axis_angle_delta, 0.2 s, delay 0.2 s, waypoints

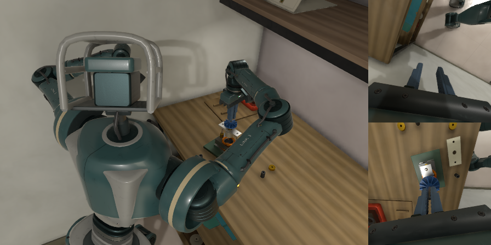R 536 -36 196, 0 0 -100, -99 17 0, 7. L 330 330 221, 0 0 -100, -99 17 0, 32. Base. Camera -341 -491 930, 62 49 -62, 62 -78 1

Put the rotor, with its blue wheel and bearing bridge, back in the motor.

right position: 0.0 0.0 -0.9; rotation: 0.54 -0.67 0.50 0.2; gripper: 0.0
left position: 0.0 0.0 0.0; rotation: 0.17 0.31 0.93 0.4
base: 0.0 0.0 0.0
